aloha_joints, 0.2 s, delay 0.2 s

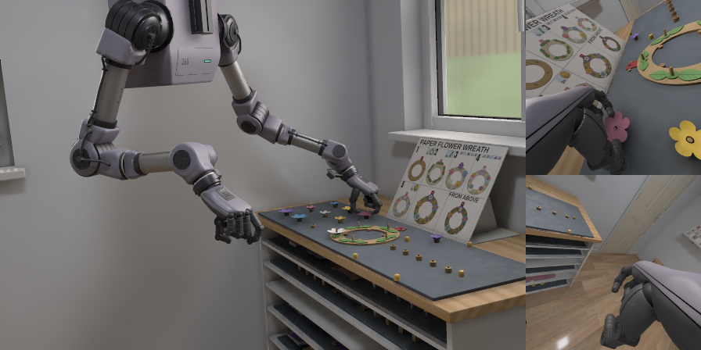R joints -31 2 125 -5 -58 11, 305 -290 149, 0 0 -100, 99 -15 0, 22, tips 15 21 109, 23 73 110, 5 43 74, -11 40 66, -27 37 59. L joints -6 37 69 62 -35 -35, 388 536 24, 0 0 -100, -99 13 0, 23, tips 15 -21 108, 23 -74 109, 5 -44 69, -12 -41 61, -27 -38 55. Torso joints 654. Base. Camera 904 -1498 519, -40 90 -16, 92 39 -7
[-0.098, 0.638, 1.205, 1.083, -0.603, -0.615, 0.24, 0.015, -0.021, 0.108, 0.023, -0.074, 0.109, 0.005, -0.044, 0.069, -0.012, -0.041, 0.061, -0.027, -0.038, 0.055, -0.540, 0.026, 2.180, -0.090, -1.005, 0.191, 0.23, 0.015, 0.021, 0.109, 0.023, 0.073, 0.110, 0.005, 0.043, 0.074, -0.011, 0.040, 0.066, -0.027, 0.037, 0.059, 0.654, 0.000, 0.000, 0.000]

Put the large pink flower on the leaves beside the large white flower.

[-0.156, 0.670, 1.320, 1.029, -0.619, -0.502, 0.21, 0.016, -0.022, 0.108, 0.023, -0.072, 0.109, 0.005, -0.044, 0.069, -0.011, -0.041, 0.061, -0.027, -0.039, 0.055, -0.540, 0.028, 2.181, -0.089, -1.005, 0.192, 0.23, 0.015, 0.021, 0.109, 0.023, 0.072, 0.110, 0.005, 0.043, 0.074, -0.011, 0.040, 0.065, -0.027, 0.038, 0.059, 0.654, 0.000, 0.000, 0.000]
